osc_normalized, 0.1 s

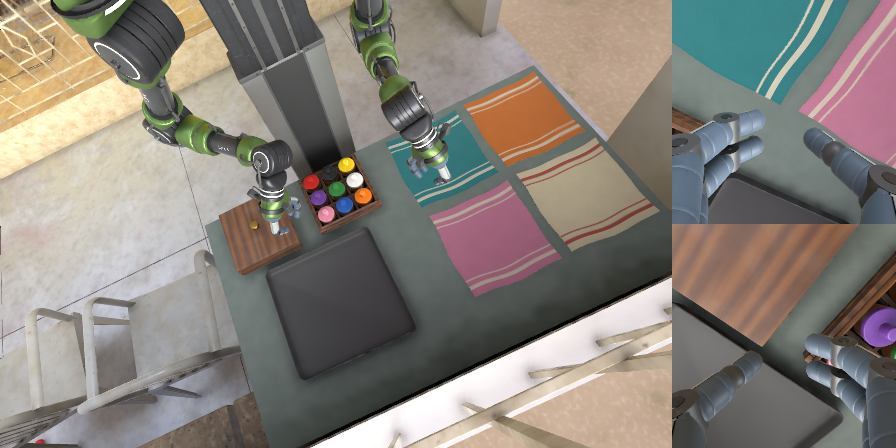R 247 -178 127, 0 0 -100, -67 74 0, 34, tips 0 -26 146, 12 25 147, -12 25 146. L 330 211 161, 0 0 -100, 91 41 0, 30, tips 0 24 145, 12 -23 147, -12 -23 147. Base. Camera 771 -46 1081, -43 -2 -90, 40 90 -20

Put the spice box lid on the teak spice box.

[-0.019, -0.063, -0.001, 0.000, 0.000, -0.089, 0.44, 0.000, 0.000, 0.000, 0.000, 0.006, 0.000, 0.000, 0.000, 0.000, 0.000, 0.000, 0.000, 0.000, 0.000, 0.000, 0.51, 0.000, 0.000, 0.000, 0.000, 0.000, 0.000, 0.000, 0.000, 0.000, 0.000, 0.000, 0.000]
